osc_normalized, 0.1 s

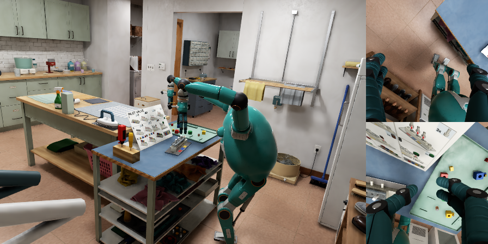R 616 -291 1084, 0 0 -100, 9 -100 0, 29, tips 0 -24 145, 12 23 147, -12 23 146. L 398 426 1156, 0 -1 -100, 35 -94 1, 126, tips 0 75 145, 12 -74 147, -12 -74 147. Base. Camera 197 1747 1597, 14 -95 -29, -98 -16 7

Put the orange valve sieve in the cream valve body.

[-0.040, -0.011, -0.010, 0.000, 0.000, 0.000, 0.52, 0.000, 0.000, 0.000, 0.000, 0.000, 0.000, 0.000, 0.000, 0.000, 0.000, 0.000, 0.000, 0.000, 0.000, 0.000, -1.00, 0.000, 0.000, 0.000, 0.000, 0.000, 0.000, 0.000, 0.000, 0.000, 0.000, 0.000, 0.000]
